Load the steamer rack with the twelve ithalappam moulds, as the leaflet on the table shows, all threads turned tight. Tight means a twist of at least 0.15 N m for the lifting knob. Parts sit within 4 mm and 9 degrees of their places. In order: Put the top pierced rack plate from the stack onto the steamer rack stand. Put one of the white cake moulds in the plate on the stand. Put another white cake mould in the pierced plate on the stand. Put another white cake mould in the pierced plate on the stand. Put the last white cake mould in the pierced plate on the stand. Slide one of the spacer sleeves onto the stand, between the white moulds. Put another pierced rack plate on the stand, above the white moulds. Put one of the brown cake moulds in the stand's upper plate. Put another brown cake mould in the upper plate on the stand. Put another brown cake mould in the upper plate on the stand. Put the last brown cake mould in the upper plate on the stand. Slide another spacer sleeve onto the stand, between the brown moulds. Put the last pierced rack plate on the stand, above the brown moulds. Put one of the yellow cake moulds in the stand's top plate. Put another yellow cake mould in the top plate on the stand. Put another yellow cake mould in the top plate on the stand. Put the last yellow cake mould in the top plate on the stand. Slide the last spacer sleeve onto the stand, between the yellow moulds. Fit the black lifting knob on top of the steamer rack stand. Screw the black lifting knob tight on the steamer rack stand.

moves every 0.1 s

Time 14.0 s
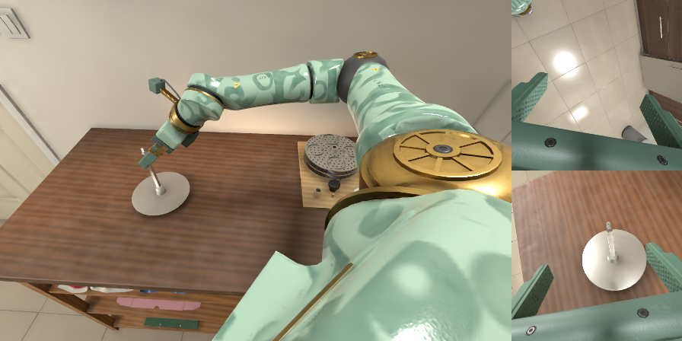C546 R437598362430570516522500597110e547551356 L405575233487586451444453432110e400497196 E447546

R501534500501500501500
R500538500
R500537499e495511499
R501530500e495509499
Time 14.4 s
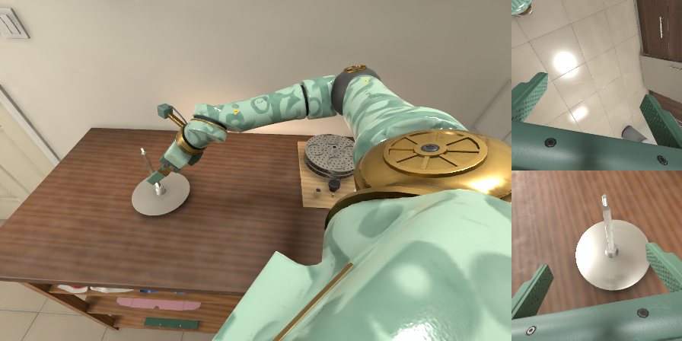C546 R436611362430569516522500597110e546557355 L405575233487586451444453432110e400497196 E447546

R501520500
R500510499
R500503499
hold
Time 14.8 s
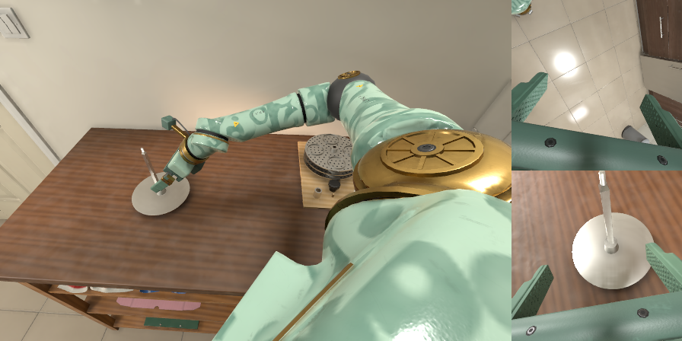C546 R436619362430569516522500597110e545559355 L405575233487586451444453432110e400497196 E447546

hold
R503494503
R506489506
R513494513
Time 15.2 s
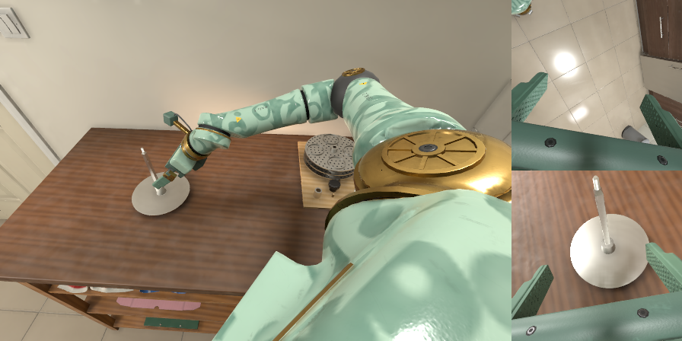C546 R438617363430569516523500597110e546558355 L405575233487586451444453432110e400497196 E447546

R517502519
R516505518
R512503513
R506501506
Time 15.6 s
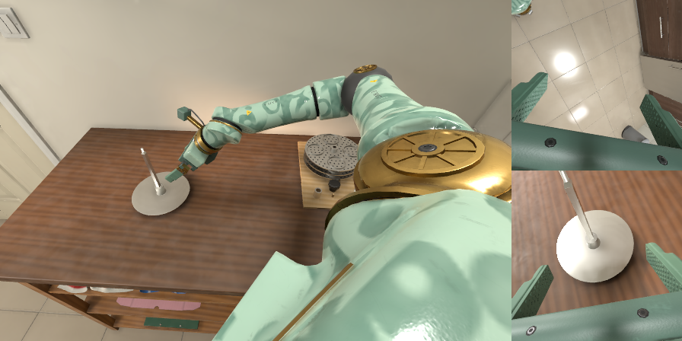C546 R444618370430569516523500597110e551556354 L405575233487586451444453432110e400497196 E447546

hold
hold
hold
B502501500
B506504500
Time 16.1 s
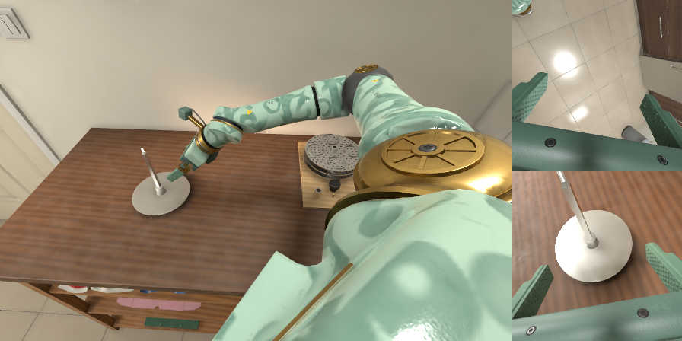C546 R444618371430569517523500597110e551556354 L405575233487586451444453432110e399497196 E447546

B511507501
B516511501
R499500500 B521514501
B524516501
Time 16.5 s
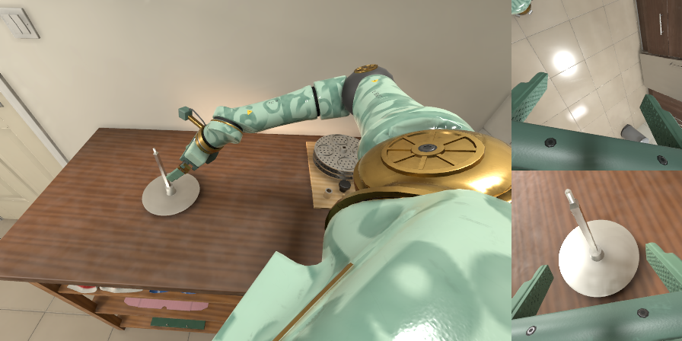C546 R444618371430569516523500597110e553556354 L405575233487586451444453432110e401497196 E447546

B525516501
B524516501
B522514501
B519512501
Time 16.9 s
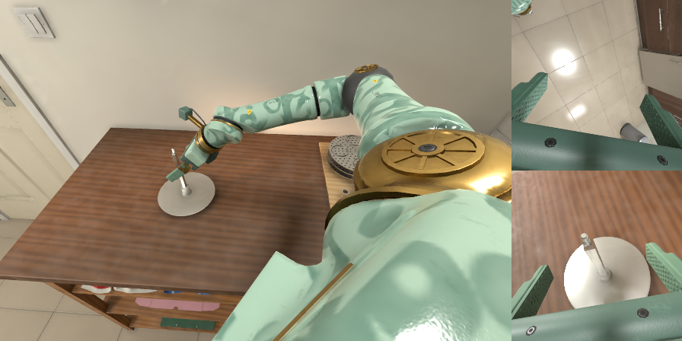C546 R444618371430569517523500597110e553556354 L405575233487586451444453432110e401497196 E447546

B514509501
B508505500
hold
hold
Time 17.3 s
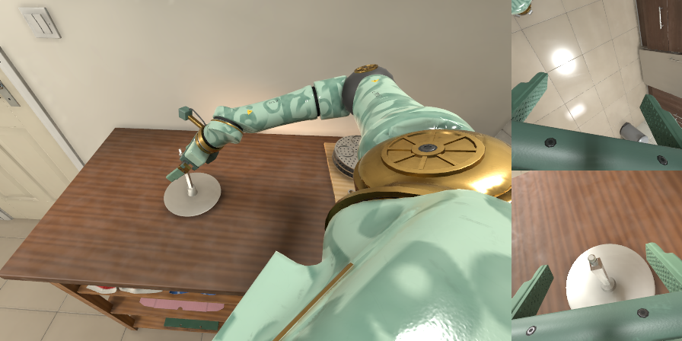C546 R444618371430569517523500597110e551556354 L405575233487586451444453432110e400497196 E447546

hold
hold
hold
R505496504500499500500
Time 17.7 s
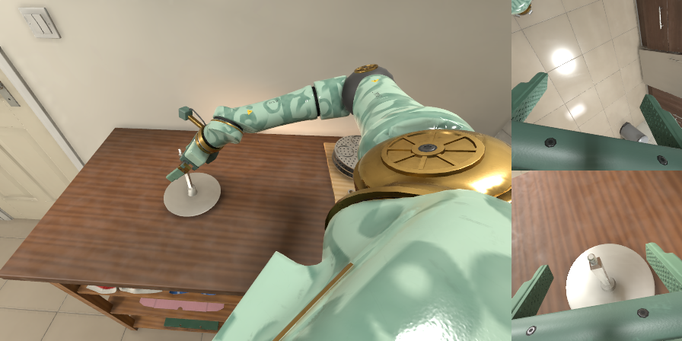C546 R444618371430569516522500597110e552556354 L405575233487586451444453432110e400497196 E447546

R511493509500498500500
R520496517500496500500
R527502523499494500500
R533505530499493500500
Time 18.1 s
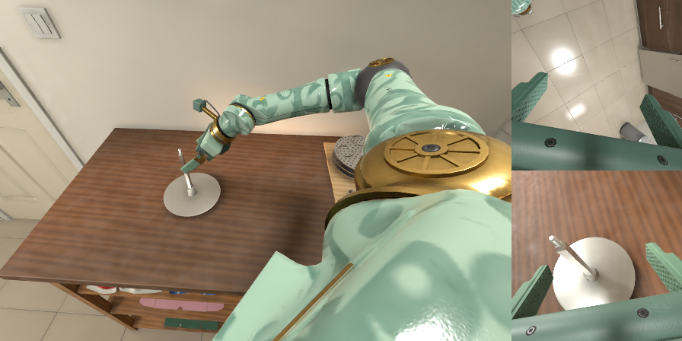C546 R452617377429569513517500598110e557553353 L405575233487586451444453432110e400497196 E447546

R537507533500493500460
R538509534500492500460
R538511534500492500460
R537511535500492501464
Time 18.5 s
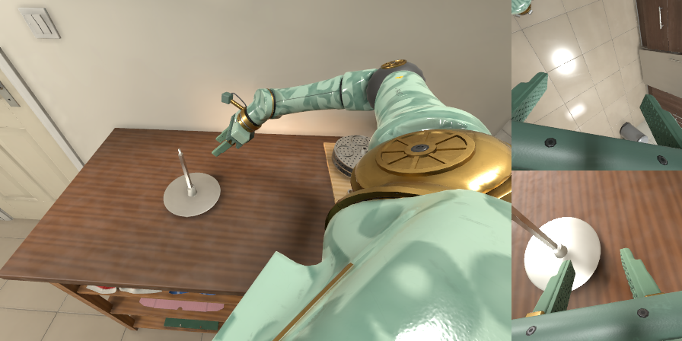C546 R469622394429570504506500600040e562553352 L405575233487586451444453432110e400497196 E447546

R537511534500492501500
R534510531500492500500
R530508527500493500500
R522506520500495500500
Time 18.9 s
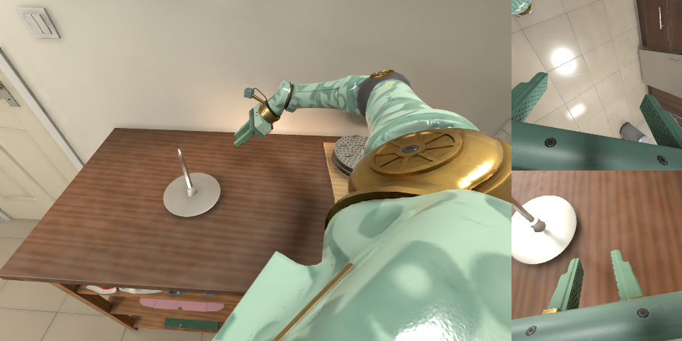C546 R483626407428569496496501600034e558558352 L405575233487586451444453432110e400497196 E447546

R516504514501497500500
R509502508
hold
R500500500
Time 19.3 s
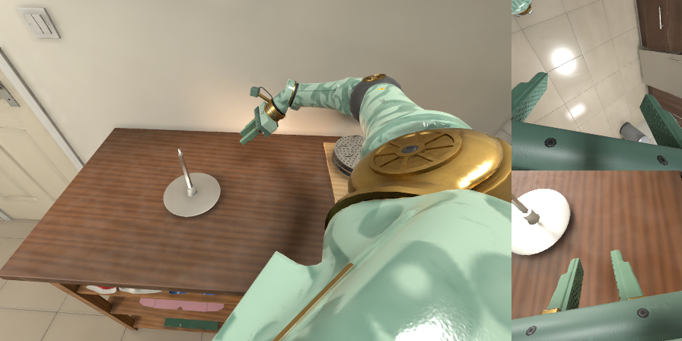C546 R486627409428569496494500600034e555560352 L405575233487586451444453432110e400497196 E447546

hold
hold
B498498498
B493494496
B487490493
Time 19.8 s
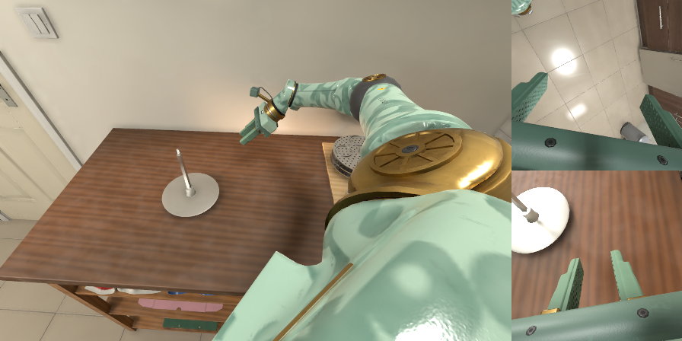C546 R486627409428570496494500600034e556560352 L405575233487586451444453432110e401497196 E447546

B482486489
B478482486
B473479484
B470477483
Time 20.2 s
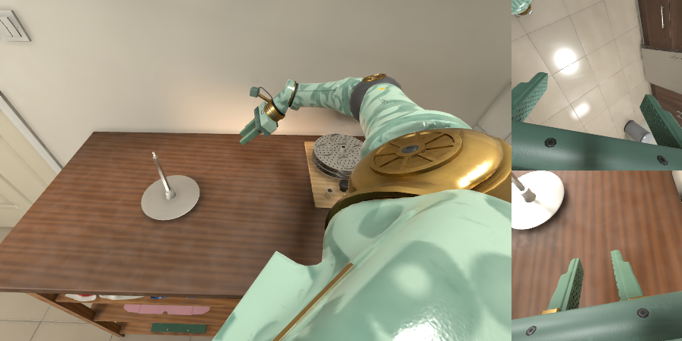C546 R486627409428570496494500600034e556559352 L405575233487586451444453432110e400497196 E447546

B467474481
B465472479
B463472478
B463472478
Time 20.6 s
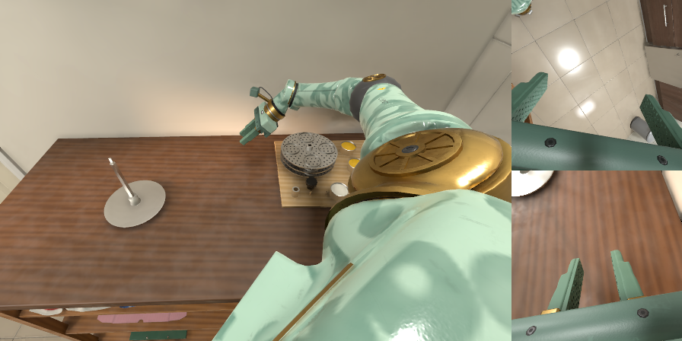C546 R486627409428569496494500600034e555559352 L405575233487586451444453432110e400497196 E447546

B463472478
B465472479
B467474481
B470476482
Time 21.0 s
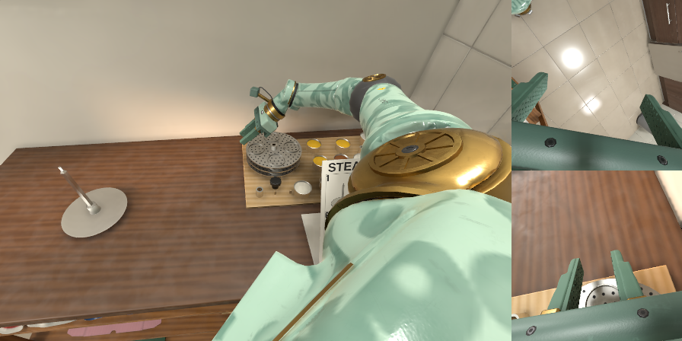C546 R486627409428569496494500600034e555560352 L405575233487586451444453432110e399497196 E447546

B473479484
B477483487
B482486490
B488490492
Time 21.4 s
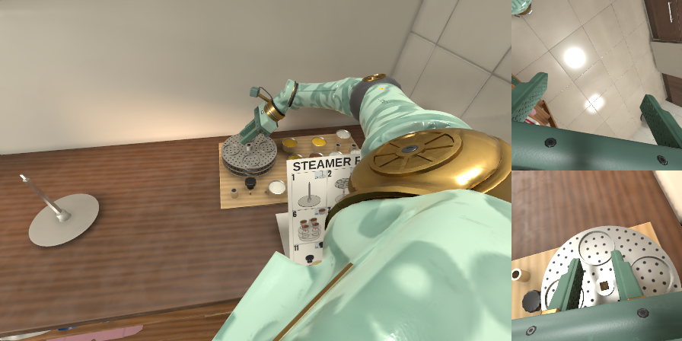C546 R486627410428569496494500600034e555560352 L405575233487586451444453432110e399497196 E447546

B493494496
hold
hold
hold
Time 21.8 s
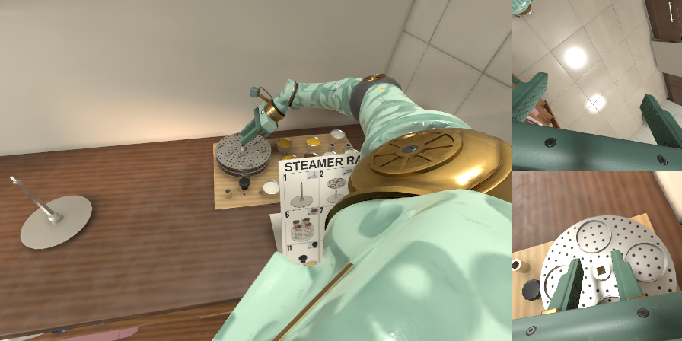C546 R486627409428569496494500600034e556560352 L405575233487586451444453432110e400497196 E447546

hold
hold
R499504500
R496508500500499501500
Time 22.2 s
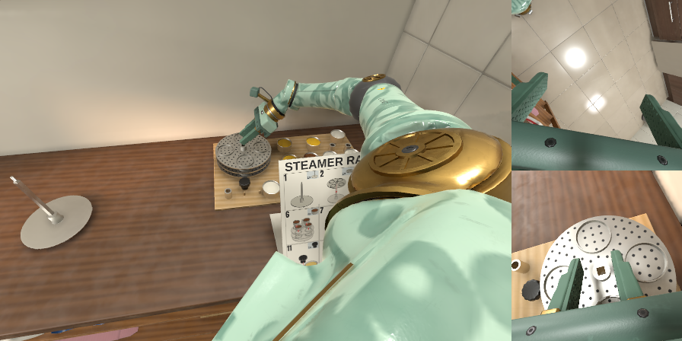C546 R486627410428569496494500600034e555560352 L405575233487586451444453432110e399497196 E447546

R496514500
R498517500
R500516500
R500513499
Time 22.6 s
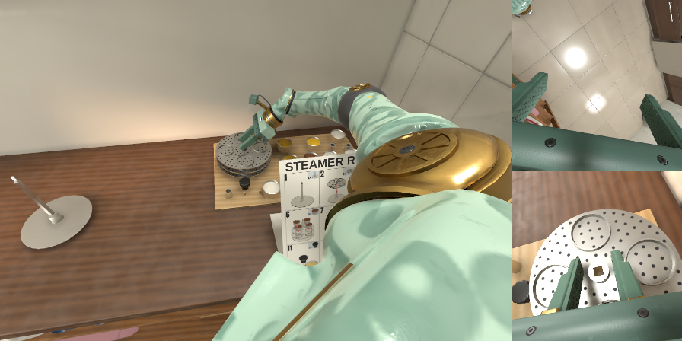C546 R485634410428569495493500600034e550565352 L405575233487586451444453432110e400497196 E447546

R500507499
hold
hold
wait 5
R500499500500500500466
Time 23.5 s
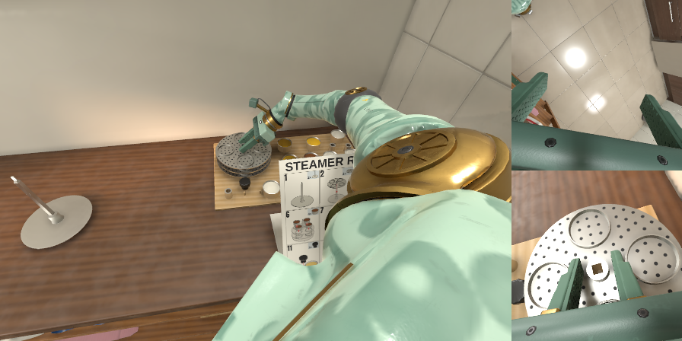C546 R485636409428569495493500600034e549566352 L405575233487586451444453432110e400497196 E447546

hold
hold
hold
R500495498
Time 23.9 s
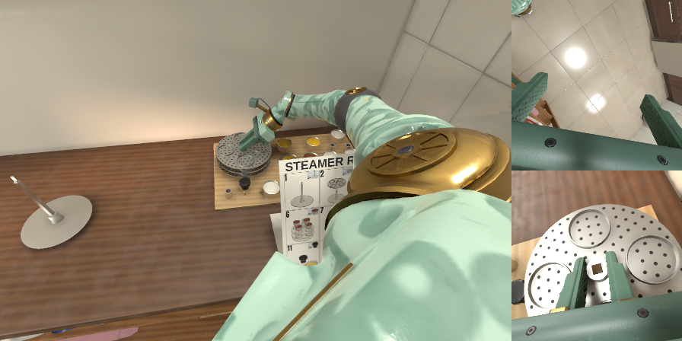C546 R485636410428569495493500600023e549566352 L405575233487586451444453432110e400497196 E447546

R498489497
R493481493500502500500
R486475486500504500500
R478471478500505500500
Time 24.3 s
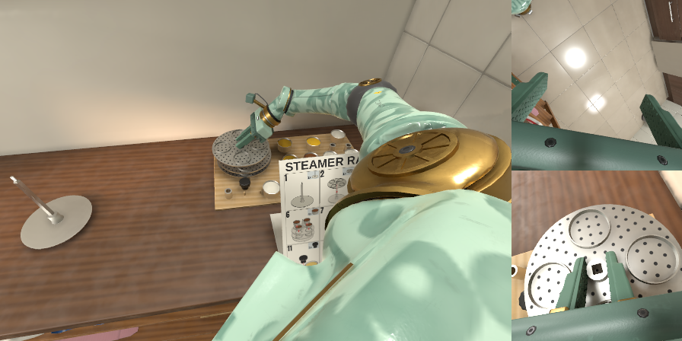C546 R482629407428569497496500600023e556560352 L405575233487586451444453432110e400497196 E447546

R472469472499505501500
R469469470499506501500
R468471469499507500500
R467471468500507500500
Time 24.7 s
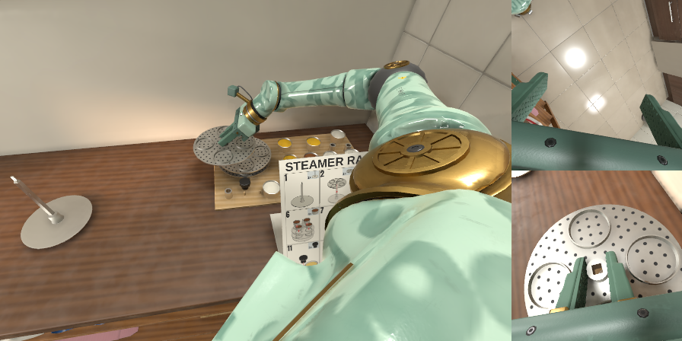C546 R471619396428569503504500600023e563553351 L405575233487586451444453432110e400497196 E447546

R467471468499507501500
R467471468499507501500
R466472469499507500500
R468473471500507500500
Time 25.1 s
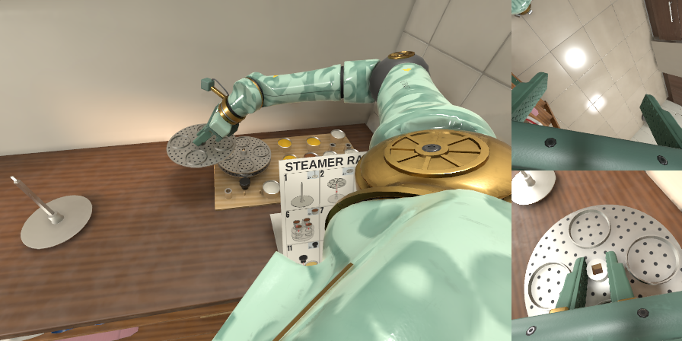C546 R455605381428569510515501599023e561550352 L405575233487586451444453432110e400497196 E447546

R472476474500506501500
R477480478500505501500
R483485484500504500500
R490491490e491497503
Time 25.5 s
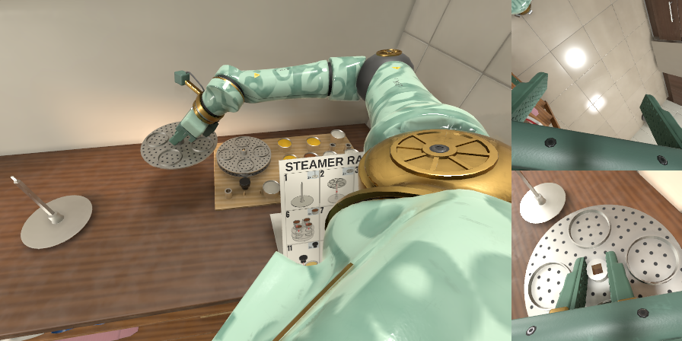C546 R445597372429569516522501597023e556550354 L405575233487586451444453432110e400497196 E447546

R496495495500501501500
hold
R501499500500500500500
hold
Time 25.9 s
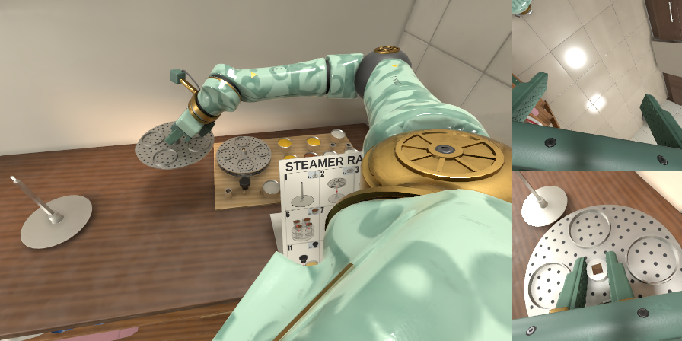C546 R444596371429568516523501597023e555548354 L405574233487586451444453432110e400496196 E447546

hold
B501501501
B505504503
R500499499 B510509506
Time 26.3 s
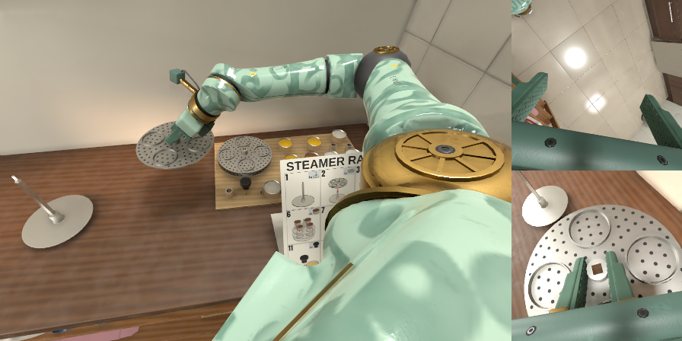C546 R444596371429568516523501597023e554548354 L405574233487586451444453432110e399496196 E447546

B515514510
B520518513
B524521515
B525523516
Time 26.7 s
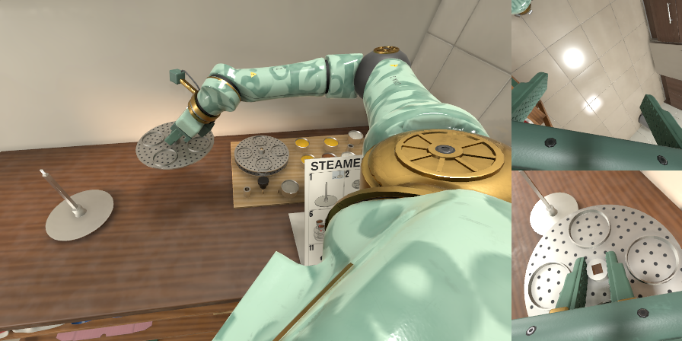C546 R444596371429568516523501597023e552548355 L405574233487586451444453432110e398496195 E447546

B526524516
B525523516
B524521515
B521518513
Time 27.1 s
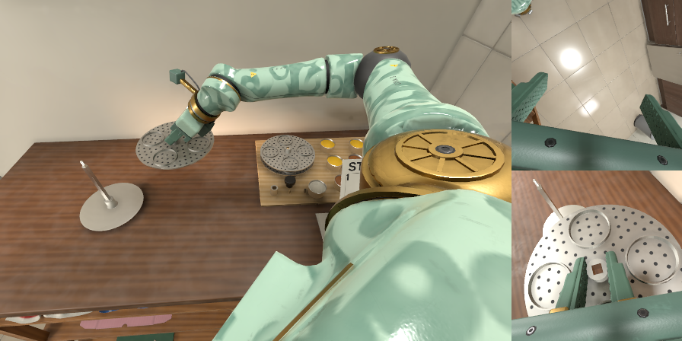C546 R444596371429569516523501597023e555548354 L405575233487586451444453432110e400496196 E447546

B516515510
B511510507
B506505504
B503503502
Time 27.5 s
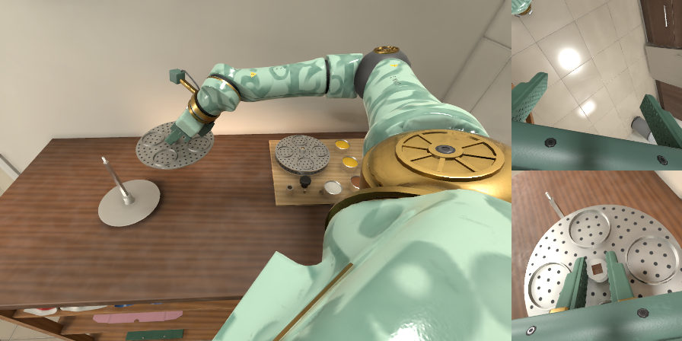C546 R444596371429569516523501597023e555548355 L405575233487586451444453432110e400496196 E447546

B506505503
B511508506
B516512510
B520515513
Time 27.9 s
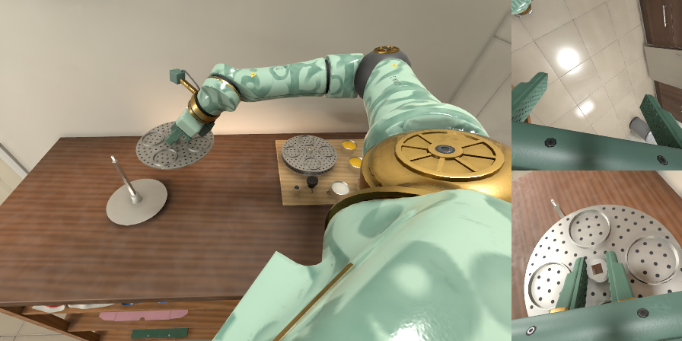C546 R444596371429568516523501597023e552548354 L405574233487586451444453432110e398496195 E447546

B524518514
B525519515
B526520515
B526519515
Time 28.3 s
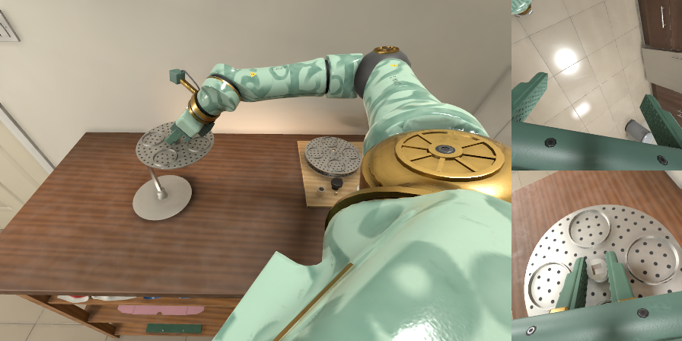C546 R444596371429569516523501597023e552548354 L405575233487586451444453432110e398496195 E447546

B524518515
B521516513
B518514511
B514510508
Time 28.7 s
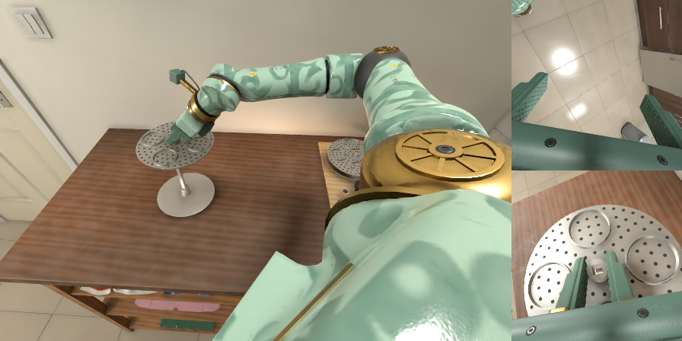C546 R444596371429569516523501597023e555548354 L405575233487586451444453432110e400496196 E447546

B508506505
hold
hold
hold
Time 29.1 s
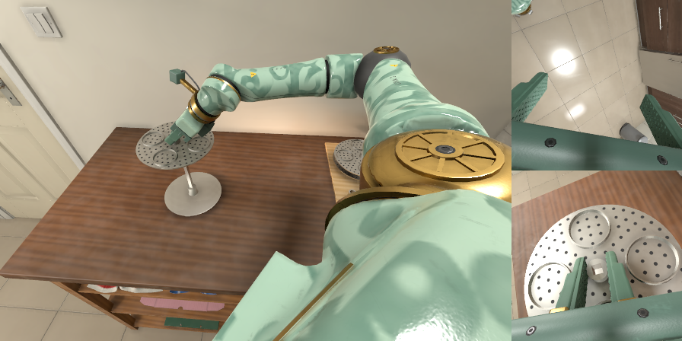C546 R444596371429569516523501597023e555548354 L405575233487586451444453432110e400496196 E447546

hold
hold
R501504500
R503509500
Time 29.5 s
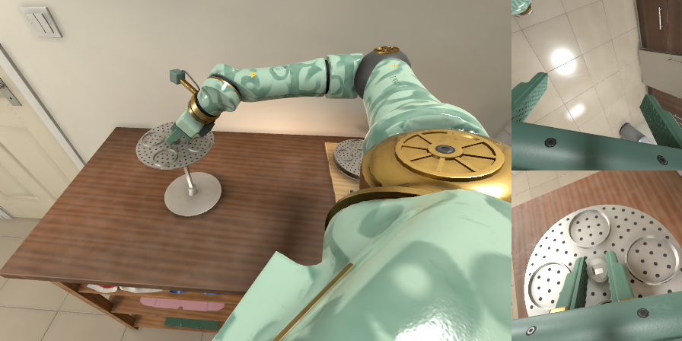C546 R444596371429569516523501597023e555549354 L405575233487586451444453432110e400496196 E447546

R504513500
R503513501
R501513500500501500500
R500513499
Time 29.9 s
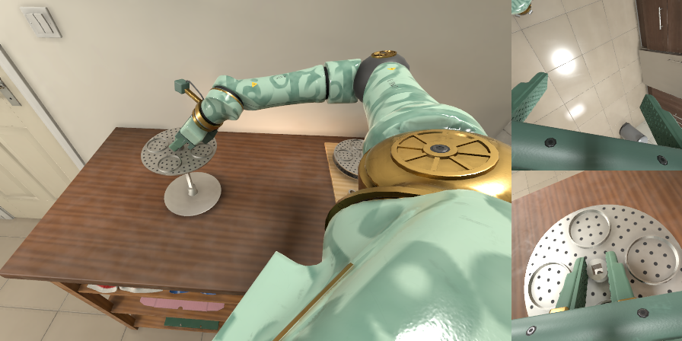C546 R445602371429568516523501597023e555550354 L405575233487586451444453432110e400496196 E447546

R501513499
R501514500
R501516500
R500521499
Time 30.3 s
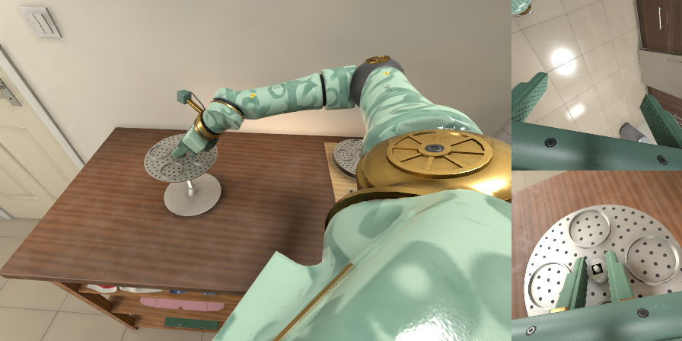C546 R445609371429569517524501597023e554553354 L405574233487586451444453432110e400496196 E447546

R500525499
R500529500
R500530500
R500531499
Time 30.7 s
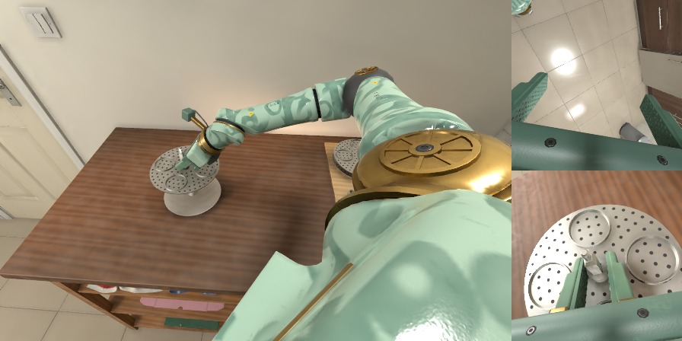C546 R445621371429568516524501597023e551558354 L405574233487586451444453432110e400496196 E447546

R500531499501500500500
R500531499
R500528499
R500525499e492510498
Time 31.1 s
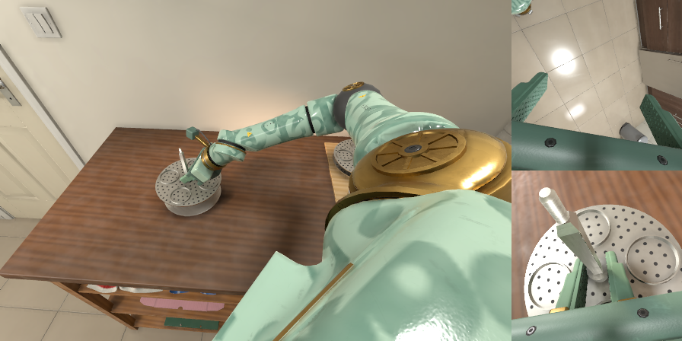C546 R445633371429568517524501597023e548564353 L405574233487586451444453432110e400496196 E447546

R500519499
R500512499
R500506499
hold
